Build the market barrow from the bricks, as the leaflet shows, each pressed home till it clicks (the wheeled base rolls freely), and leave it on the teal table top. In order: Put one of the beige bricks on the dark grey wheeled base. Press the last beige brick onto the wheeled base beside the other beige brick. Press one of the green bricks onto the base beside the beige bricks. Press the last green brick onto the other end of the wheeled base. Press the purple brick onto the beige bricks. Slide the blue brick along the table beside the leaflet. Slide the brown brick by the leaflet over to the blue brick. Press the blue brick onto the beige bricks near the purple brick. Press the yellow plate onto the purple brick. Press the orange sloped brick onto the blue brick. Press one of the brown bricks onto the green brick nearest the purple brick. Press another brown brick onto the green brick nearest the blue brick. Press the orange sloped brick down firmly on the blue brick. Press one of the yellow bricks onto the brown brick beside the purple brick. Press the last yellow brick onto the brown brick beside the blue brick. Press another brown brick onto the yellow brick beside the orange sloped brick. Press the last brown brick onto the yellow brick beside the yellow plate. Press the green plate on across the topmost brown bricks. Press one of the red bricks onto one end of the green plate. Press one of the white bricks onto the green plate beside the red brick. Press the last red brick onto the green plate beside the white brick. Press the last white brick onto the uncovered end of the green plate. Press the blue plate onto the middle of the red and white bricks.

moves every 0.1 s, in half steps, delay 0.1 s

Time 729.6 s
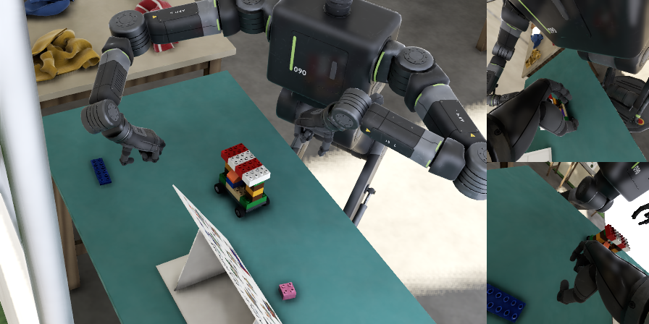C543 R461816576500600500590500544028t516517606i516577607m506543574r490540566l479539559e451758636 L571785567500600500556500417044t515483624i523424626m507423625r490460566l479460559e650747510

R406534525501506502500
R415528521501506502500
R431524518
R447518514499502503500
R471508509
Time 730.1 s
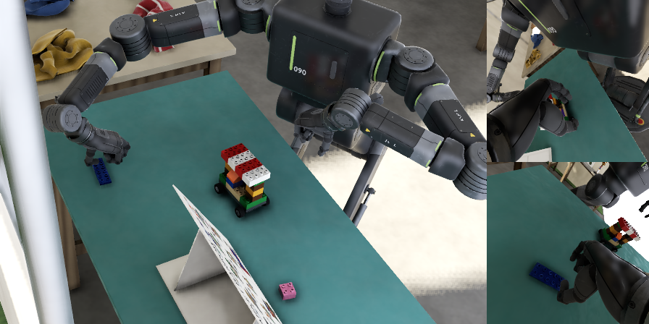C543 R438825582501600500592499539028t516517606i516577607m506543574r490540566l479539559e452760633 L570785567500600500556500417044t515483624i523424626m507423625r490460566l479460559e650747510

hold
hold
R502498499
hold
hold
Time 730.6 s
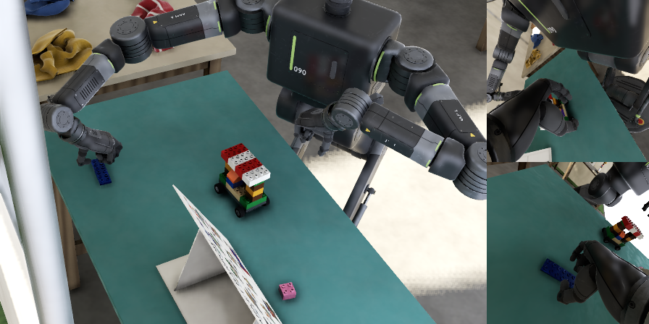C543 R434826583500600500592500539028t516517606i516577607m506543574r490540566l479539559e453760632 L571785567500600500556500417044t515483624i523424626m507423625r490460566l479460559e650747510

R502512499
R504528498
R504540500
R503540501500502500500
R503532501
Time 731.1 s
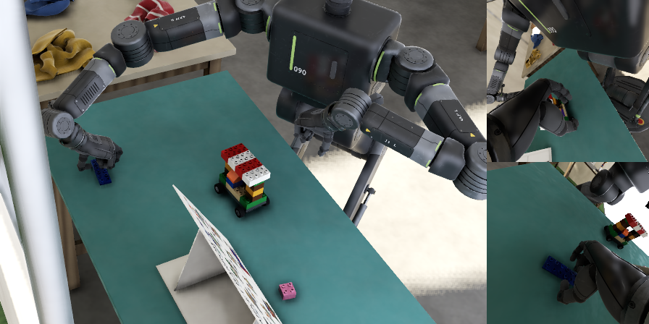C543 R435831583500600500592500539028t516517606i516577607m506543574r490540566l479539559e454762630 L570785566500600500556500417044t515483624i523424626m507423625r490460566l479460559e650747510

R503522501500500500500
R501510502
hold
hold
Rt500503500i500498501
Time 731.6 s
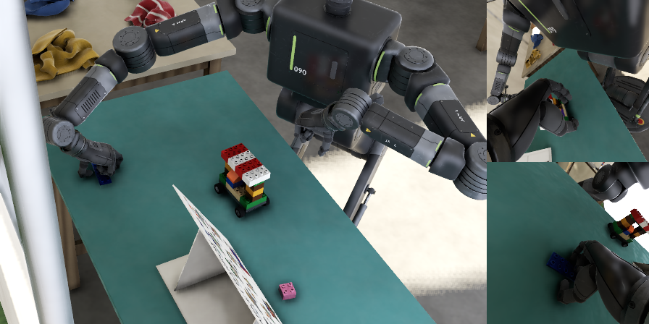C543 R435837583500600500592500539028t516517606i516577607m506543574r490540566l479539559e455765628 L571785567500600500556500417044t515483624i523424626m507423625r490460566l479460559e650746510

Rt500505500i500496501
hold
Rt501503500i501495501
Ri501495501
hold
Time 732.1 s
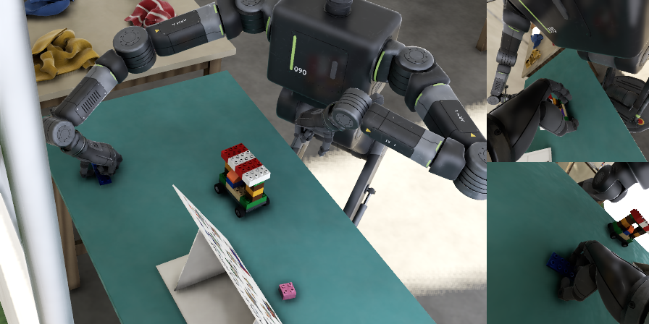C543 R435837583500600500592500539020t517522606i517572607m506543574r490540566l479539559e455765628 L571785567500600500556500417044t515483624i523424626m507423625r490460566l479460559e650747510

Rt499496500i500495500
Ri500495500
hold
Ri500496501
Ri500496501
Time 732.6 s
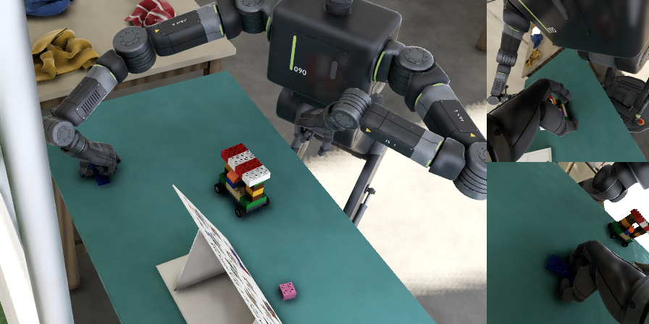C543 R435837583500600500592500539020t516520606i517566607m506543574r490540566l479539559e455765628 L571785567500600500556500417044t515483624i523424626m507423625r490460566l479460559e650747510

Ri500496501
Ri500495500
Rt500502500i500499500
Rt501505499i501498498m500500498r500500498l500500498
Rt501508498i501495497m500500497r500500497
Rm500500497r500500497l501500497
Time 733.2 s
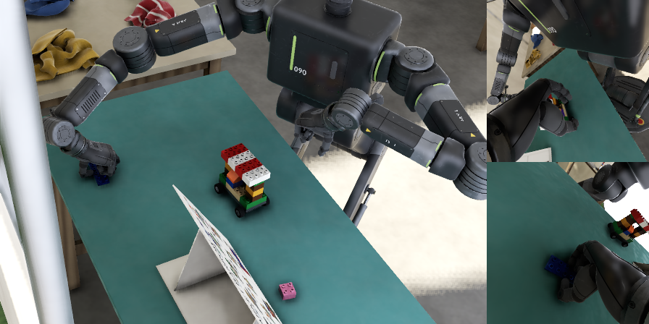C543 R435837583500600500592500539018t516521606i518564607m506543573r490540565l479539558e455765628 L571785566500600500556500417044t515483624i523424626m507423625r490460566l479460559e650747510

R503492501t500504499m500500497r500500497
R504486503m500500497r500500497l501501497
R503476501m500500497r500500497
R503470501
R503460501i501491497m500500497r500501497l500500498e492478511
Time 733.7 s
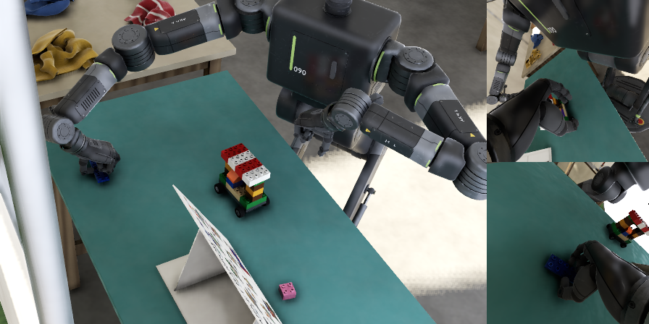C543 R435834583500600500592500539016t517523607i518565608m506544568r490540560l479540554e454764629 L570785566500600500556500417044t515483624i523424626m507423625r490460566l479460559e650747510

R509450500e488470517
R531434494500498500500i502492497m500500497r500501497l500500498e487470528
R556424491e488474535
R580428486500496500500t499503497m500501498r500501498l500501499e490478534
R594442484500494500500e494484525
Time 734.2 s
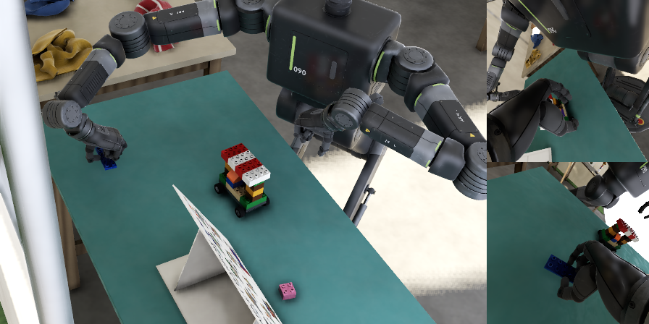C543 R442819581499600500592500540016t517523607i518565608m506544564r490541557l479540552e452758634 L570785567500600500556500417044t515483624i523424626m507423625r490460566l479460559e650747510

R604458481e497492512
R606462480499494498500
R609468481499494498500
R610470480501494497500
R609472481501494497500
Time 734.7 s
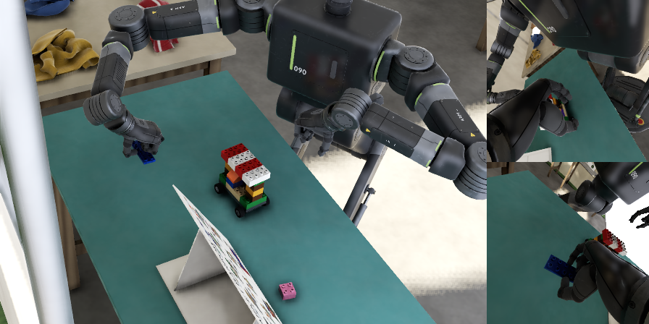C543 R467810577499600500589501545017t517523607i518565608m506545563r490542556l478541551e451755638 L571785567500600500556500417044t515483624i523424626m507423625r490460566l479460559e650746510

R609472481499494498500e503498470
R609472481500494500500e505496464
R609470481500494500500e509498454
R610470480499494498500e513502447
R606472480499494498500e515502444
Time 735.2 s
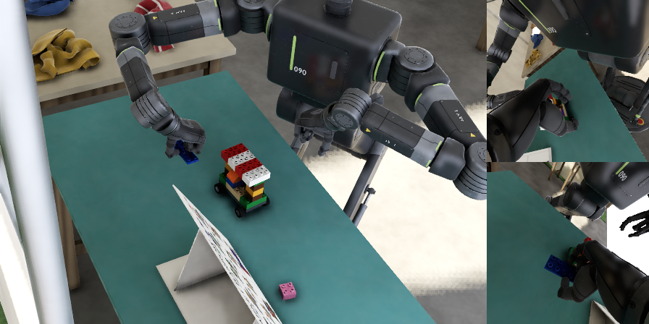C543 R494803572499600500587501550017t517523607i518565608m506545563r490542556l478541551e452755630 L571785566500600500556500417044t515483624i523424626m507423625r490460566l479460559e650746510

R609470481499494498500e521500437
R607470482499494498500e525498432
R600472483499494498500e529498431
R592476485500496500500e529498435
R579480489500496500500e529496444
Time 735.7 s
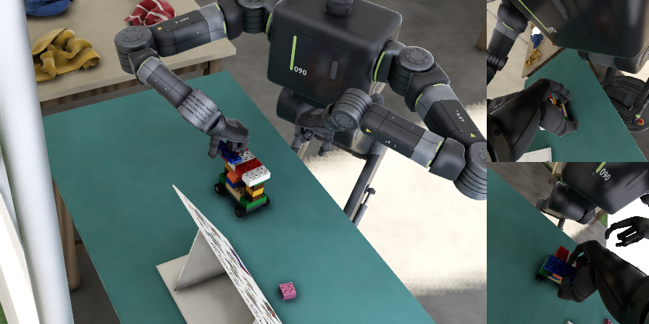C543 R520796567500600500584500554017t517523607i518565608m506545563r490542556l478541551e457755614 L571785566500600500556500417044t515483624i523424626m507423625r490460566l479460559e650747510

R558484492
R531490496499498498500
hold
R501498502
hold
hold
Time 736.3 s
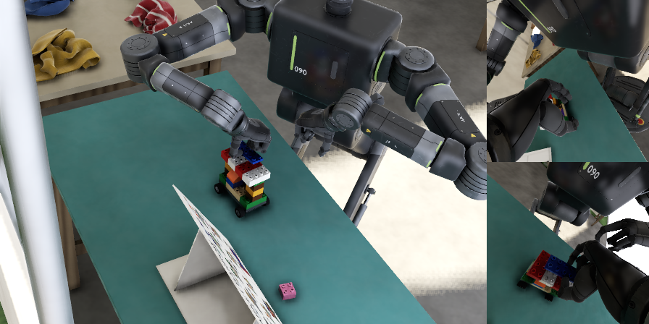C543 R530794565500600500583500556017t517523607i518565608m506545563r490542556l478541551e462755605 L571785566500600500556500417044t515483624i523424626m507423625r490460566l479460559e650746510

R501506502504502500500
R502512504510502502500
R502518504514502502500
R502518504514502502500
R502522504
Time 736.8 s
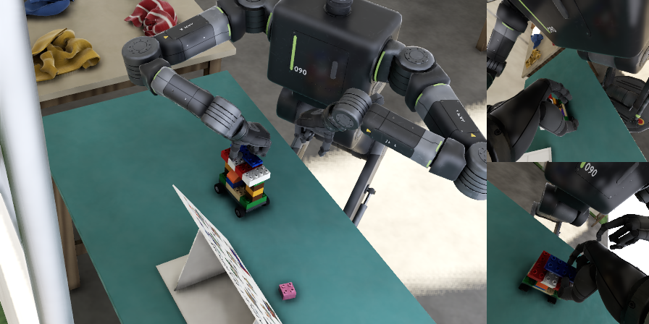C543 R530796565499600506584498555017t517523607i518565608m506545563r490542556l478541551e463756604 L571785566500600500556500417044t515483624i523424626m507423625r490460566l479460559e650746510

R502524504503502501500
R499520503
R499512503
R499506503
R501504502500498500500
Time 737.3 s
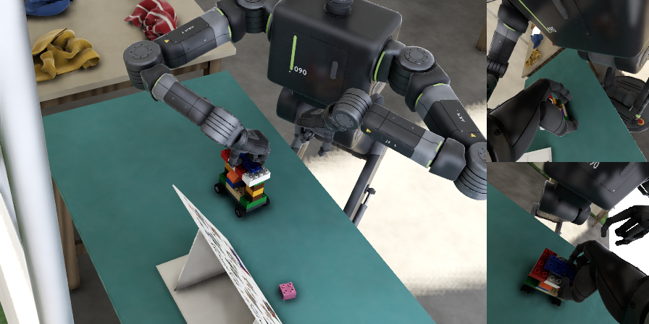C543 R531801566499600510584496553017t517523607i518565608m506545563r490542556l478541551e464759603 L571785566500600500556500417044t515483624i523424626m507423625r490460566l479460559e650746510

R501502502500492500500
R501500502500490500500
R499500503500504500500t498503499i501492496m500501499r499501500l500501499
R499500503500518500500
R499500503500512500500
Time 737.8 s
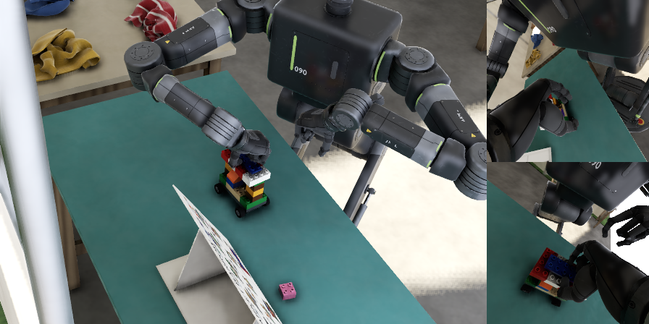C543 R531802565498599510584496554017t517523607i518565608m506545563r490542556l478542551e465759603 L571785566500600500556500417044t515483624i523424626m507423625r490460566l479460559e650746510

R499502503500496500500
R501502502
hold
hold
hold
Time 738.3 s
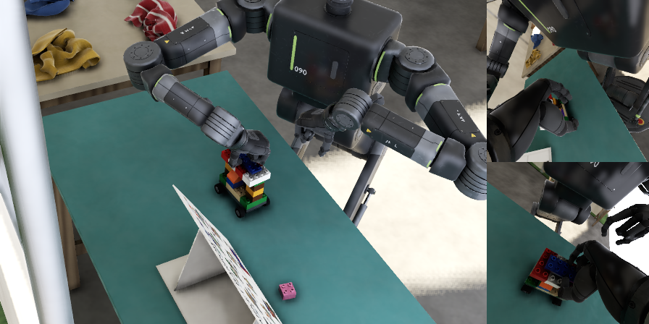C543 R531802566498600510585496553017t517523607i518565608m506546563r490543556l478542551e464759603 L571785566500600500556500417044t515483624i523424626m507423625r490460566l479460559e650746510

R501500502t499502499i500494497
R501498502t500501500i500498499
Rt500499500i500501500
Rt500498500
R501496502t500497500i500502500
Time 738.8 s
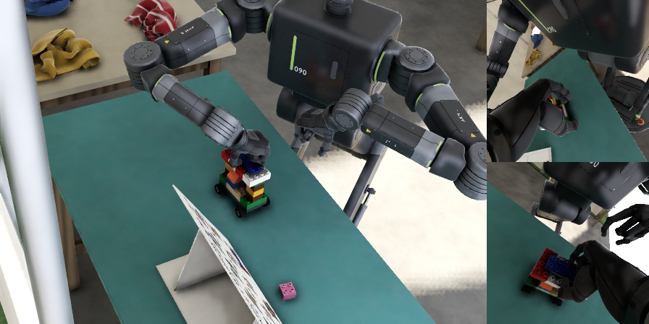C543 R531802565498600510585496553018t517522607i518566608m506546563r490543556l478542551e464759603 L571785566500600500556500417044t515483624i523424626m507423625r490460566l479460559e650746510

R501494502t500497500i500503500
R499482503t499495500i499507500m500499502r500499501l500499501e496486497
R497470504501500497500i499508500m500499505r500498504l501497503e496482500
R487468511507500488500t500499499i499506499m500500506r500499504l500499504e489494514
R476474520513500476500t500501499i499503499m500500506r500499507l500499503e483510530
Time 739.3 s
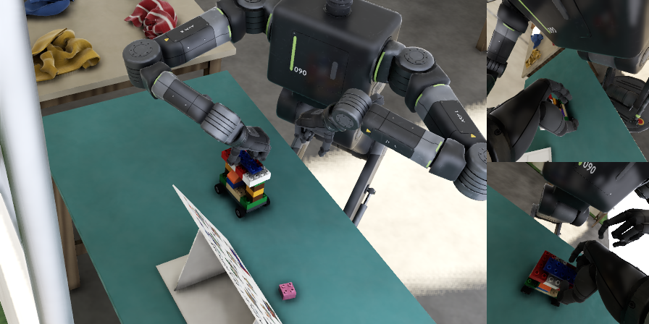C543 R530798566500599511584495553028t516516607i517574608m506544566r490541559l478540553e464757603 L571785566500600500556500417044t515483624i523424626m507423625r490460566l479460559e650747510

R469484528517502470500m500500505l501499505e480520541
R471484527515502471500t500501500m500499505r500499505l501499504
R483490519511502481500r500500502l501500504
R494494510505500493500r500500501
hold
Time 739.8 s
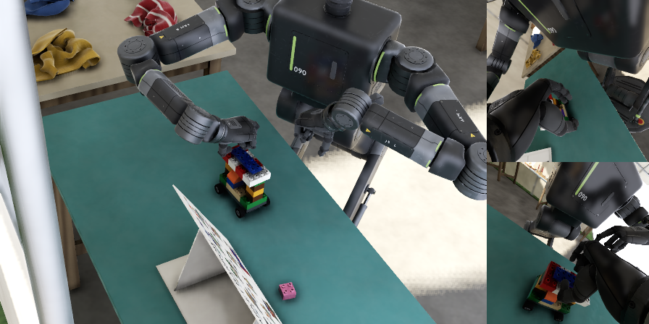C543 R525794571520596521582472550027t516518606i516576607m506544574r490540566l479539559e460761611 L571785566500600500556500417044t515483624i523424626m507423625r490460566l479460559e650747510

hold
hold
Rt504502501i500503502m500500501
Rt526515504i500519507m499499515r500499507l500500501
Rt545535497i501539506m498528546r499507532l499500516
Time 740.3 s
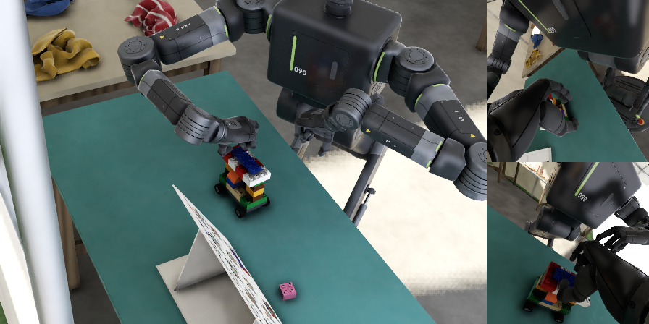C543 R525794571520596522581472551026t519519607i516578609m506543575r490540566l479539560e460761611 L571785566500600500556500417044t515483624i523424626m507423625r490460566l479460559e650747510

Rt546553483i507555492m498581544r494547553l493521540
Rt524561469i508544484m499601512r494592532l482564536
Rt496553469i509525484m500574485r494590500l480579508
Rt486532480i505510491l486555488
Rt489512494i501500501m500506495l497517491
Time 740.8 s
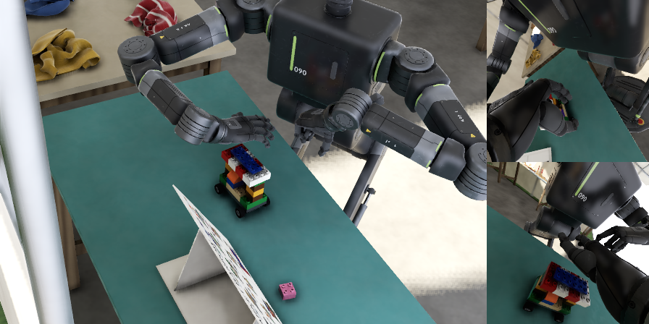C543 R525794571520596522581472551035t571590581i524640601m504641613r483624615l462597603e460761611 L571785566500600500556500417044t515483624i523424626m507423625r490460566l479460559e650747510

Rt496494506i494477519m500480512r500495503l500502498
Rt494479513i491445530m500432515r502455517l503480511
Rt484466512i492420522m501405481r506413498l511444508
Rt472458502i497435508m502425454r507416460l517427478
Rt471463493i501461498m502468454r504452447l514448461
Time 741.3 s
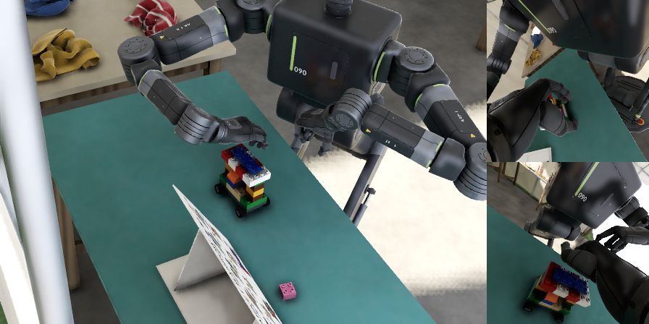C543 R525794571520596522581472551000t551583588i516589628m504576620r486588620l464590604e460761611 L571785566500600500556500417044t515483624i523424626m507423625r490460566l479460559e650747510

Rt480475493i501488498l509483465
Rt491490497i500497499l503498486
Rt496498498i500496499r500500497l501500494
R501504502t498498499i500496499l500500496
R501514502i500496499
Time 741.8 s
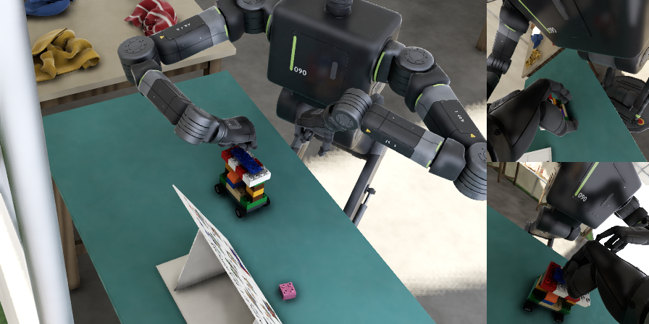C543 R525794571520596522581472551000t523546581i517552626m506544574r490540567l478539563e460761611 L571785566500600500556500417044t515483624i523424626m507423625r490460566l479460559e650747510

R501522502
R501526502
R499530503
R497532504
R497534504
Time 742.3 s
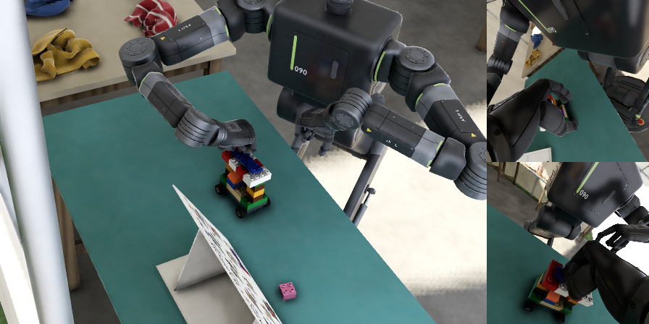C543 R526796571521595521581471551000t521544581i517549625m506544574r490540566l478539560e460762611 L571785567500600500556500417044t515483624i523424626m507423625r490460566l479460559e650747510

hold
R498526505
R500510504
R502496504i500498499
R501482502i501497499
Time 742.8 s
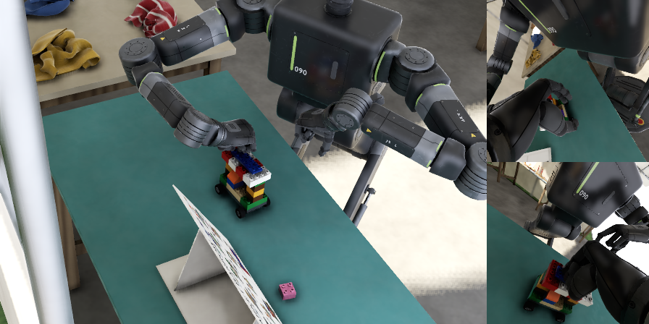C543 R525796571521595522581471551000t521544581i517549625m506544574r490540566l478539560e460762611 L571785567500600500556500417044t515483624i523424626m507423625r490460566l479460559e650747510

R510478489
R527484465e520486459
R542494444i499501500
R547496435
R538506449
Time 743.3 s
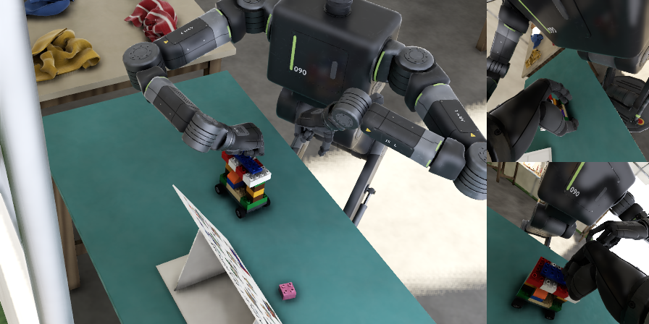C543 R531793563520595522581471551000t521544581i517547624m506544574r490540566l478539560e464760604 L571785566500600500556500417044t515483624i523424626m507423625r490460566l479460559e650746510

R518516473i500499500
R503528496
R496532506i500499500
R496528506i500501500
R497530504
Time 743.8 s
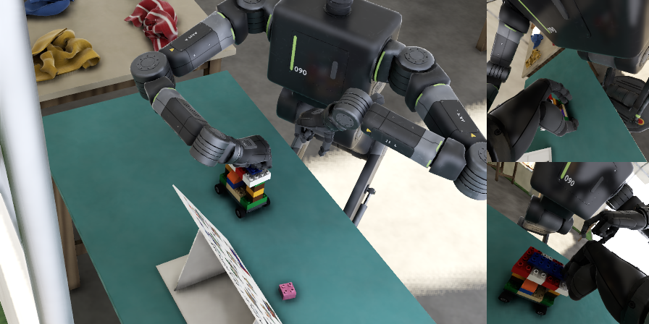C543 R535797558520595522581471551000t521544580i517546624m506544574r490540566l478539560e469763598 L571785567500600500556500417044t515483624i523424626m507423625r490460566l479460559e650746510

R497530504i500502501
R497530504
hold
Ri499503501
R499522503i499503501
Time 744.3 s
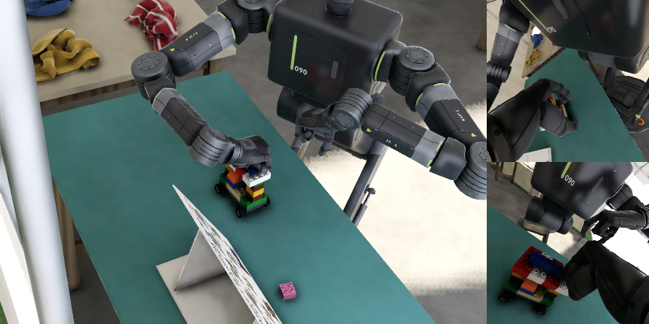C543 R534797558521595522581471551000t521544580i518547624m506544574r490540566l478539560e469763598 L571785567500600500556500417044t515483624i523424626m507423625r490460566l479460559e650747510

R501504502e497494499
R501488502e496486497
R502476504
R484472521
R451482555i500499500
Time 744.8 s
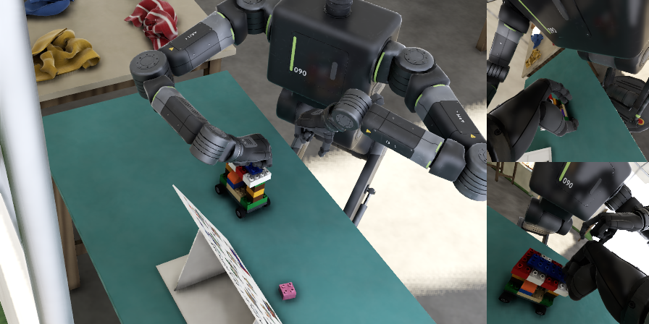C543 R534795558520596522581472551000t521544580i517549625m506544574r490540566l478539560e469761597 L571785566500600500556500417044t515483624i523424626m507423625r490460566l479460559e650747510

R441498562
R462516540
R488528512e495508513
R499532503e501508502
R500530500i500499500
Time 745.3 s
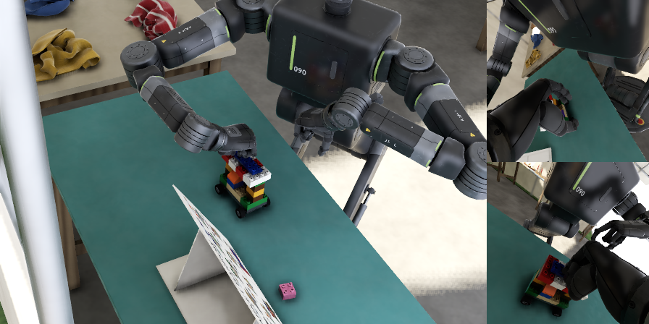C543 R526797567520596521581471550000t521544580i517548625m506544574r490540566l478539560e462762607 L571785567500600500556500417044t515483624i523424626m507423625r490460566l479460559e650747510

R499530503
R497530504
Ri500501500
hold
Ri500502501
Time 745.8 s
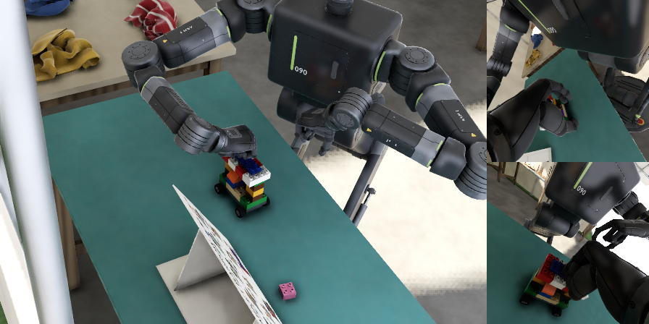C543 R526798567521595522581471551000t521544580i518546624m506544574r490540566l478539560e462762607 L571785567500600500556500417044t515483624i523424626m507423625r490460566l479460559e650747510

R498518501i500501500
R500502500
R500486500i499503501
R500474500
R513472500
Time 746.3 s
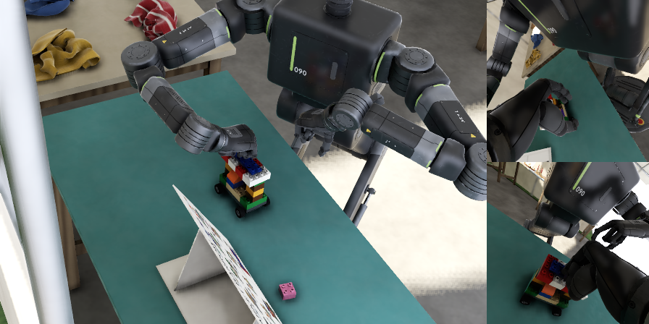C543 R526797567520596522582472550000t521544580i518547624m506544574r490540566l478539560e462762607 L571785566500600500556500417044t515483624i523424626m507423625r490460566l479460559e650747510

R537484498i500501500
R543500497i500499500
R526518499e510506489
R507528501
R497532504
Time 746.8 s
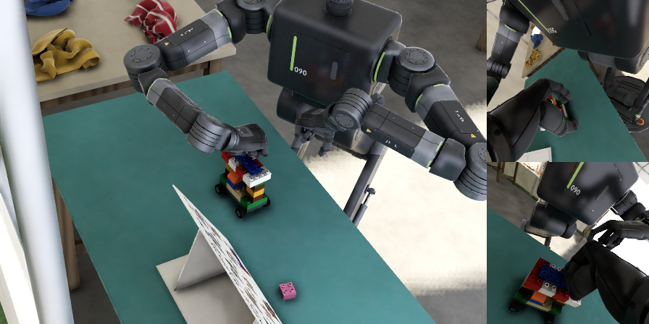C543 R532796566520596522581472551000t521544580i517548625m506544574r490540566l478539560e464762604 L571785566500600500556500417044t515483624i523424626m507423625r490460566l479460559e650747510

R495528504
R495528504i500499500
R496526502
hold
Ri500498499
